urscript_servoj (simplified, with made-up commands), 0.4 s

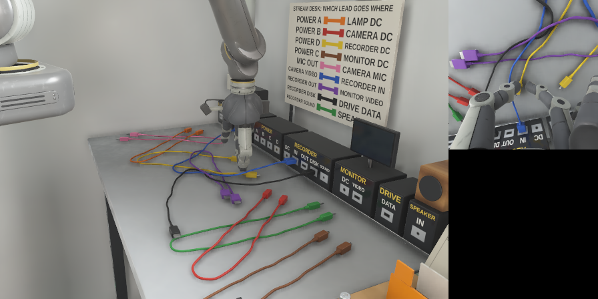R joints 32 44 16 112 -31 30 -63, 532 -155 906, 2 1 -100, 57 82 2, 8, tips 0 -17 176, 30 126 156, 0 14 178, -30 123 159. Torso joints 880. Base. Camera -112 -824 1267, 62 71 -34, 75 -66 0
servoj([0.5558, 0.7687, 0.2725, 1.9584, -0.5324, 0.5261, -1.0922])
rq_move(242)
set_thumb([0.000, -0.017, 0.176])
set_index([0.030, 0.126, 0.156])
set_middle([0.000, 0.014, 0.178])
set_ring([-0.030, 0.123, 0.159])
set_torso([0.880])
set_base([0.000, 0.000, 0.0000])

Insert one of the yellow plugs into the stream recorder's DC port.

servoj([0.5440, 0.7981, 0.2572, 1.9499, -0.5333, 0.5011, -1.0722])
rq_move(240)
set_index([0.030, 0.124, 0.158])
set_middle([0.000, 0.015, 0.178])
set_ring([-0.030, 0.125, 0.156])
set_base([0.000, 0.000, 0.0005])
